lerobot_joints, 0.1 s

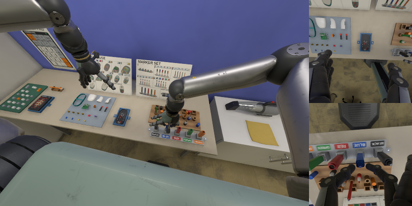R joints 100 10 -116 114 -63 0 99, 397 -11 119, -1 2 -100, -4 100 2, 24, tips 0 -22 145, 23 102 129, 0 20 146, -23 102 130. L joints 147 60 -138 116 -83 24 -133, 447 378 329, 0 0 -100, 0 -100 0, 126, tips 0 76 145, 23 -74 147, 0 -74 147, -23 -74 147. Torso joints 812. Base. Camera 126 17 709, 57 12 -81, 21 -98 0
{"right_j1.pos": 100.2, "right_j2.pos": 10.4, "right_j3.pos": -116.1, "right_j4.pos": 113.9, "right_j5.pos": -62.8, "right_j6.pos": -0.3, "right_j7.pos": 98.8, "right_grip.pos": 19, "right_thumb_x.pos": 0.0, "right_thumb_y.pos": -21.5, "right_thumb_z.pos": 144.9, "right_index_x.pos": 23.0, "right_index_y.pos": 102.2, "right_index_z.pos": 129.5, "right_middle_x.pos": 0.0, "right_middle_y.pos": 20.2, "right_middle_z.pos": 146.5, "right_ring_x.pos": -23.0, "right_ring_y.pos": 102.2, "right_ring_z.pos": 129.6, "left_j1.pos": 146.6, "left_j2.pos": 59.8, "left_j3.pos": -137.9, "left_j4.pos": 116.1, "left_j5.pos": -82.5, "left_j6.pos": 23.8, "left_j7.pos": -133.4, "left_grip.pos": 100, "left_thumb_x.pos": 0.0, "left_thumb_y.pos": 75.7, "left_thumb_z.pos": 144.9, "left_index_x.pos": 23.0, "left_index_y.pos": -74.0, "left_index_z.pos": 146.6, "left_middle_x.pos": 0.0, "left_middle_y.pos": -74.0, "left_middle_z.pos": 146.6, "left_ring_x.pos": -23.0, "left_ring_y.pos": -74.0, "left_ring_z.pos": 146.6, "t1.pos": 812.0, "forward.pos": 0.0, "left.pos": 0.0, "turn_left.pos": 0.0}

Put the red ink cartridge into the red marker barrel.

{"right_j1.pos": 102.6, "right_j2.pos": 10.3, "right_j3.pos": -114.4, "right_j4.pos": 114.7, "right_j5.pos": -65.0, "right_j6.pos": 2.1, "right_j7.pos": 99.9, "right_grip.pos": 19, "right_thumb_x.pos": 0.0, "right_thumb_y.pos": -21.6, "right_thumb_z.pos": 145.0, "right_index_x.pos": 23.0, "right_index_y.pos": 101.6, "right_index_z.pos": 129.8, "right_middle_x.pos": 0.0, "right_middle_y.pos": 20.6, "right_middle_z.pos": 146.2, "right_ring_x.pos": -23.0, "right_ring_y.pos": 102.5, "right_ring_z.pos": 129.4, "left_j1.pos": 146.6, "left_j2.pos": 59.8, "left_j3.pos": -137.9, "left_j4.pos": 116.2, "left_j5.pos": -82.6, "left_j6.pos": 23.8, "left_j7.pos": -133.4, "left_grip.pos": 100, "left_thumb_x.pos": 0.0, "left_thumb_y.pos": 75.7, "left_thumb_z.pos": 144.9, "left_index_x.pos": 23.0, "left_index_y.pos": -74.0, "left_index_z.pos": 146.6, "left_middle_x.pos": 0.0, "left_middle_y.pos": -74.0, "left_middle_z.pos": 146.6, "left_ring_x.pos": -23.0, "left_ring_y.pos": -74.0, "left_ring_z.pos": 146.6, "t1.pos": 812.1, "forward.pos": 0.1, "left.pos": 0.2, "turn_left.pos": 0.0}
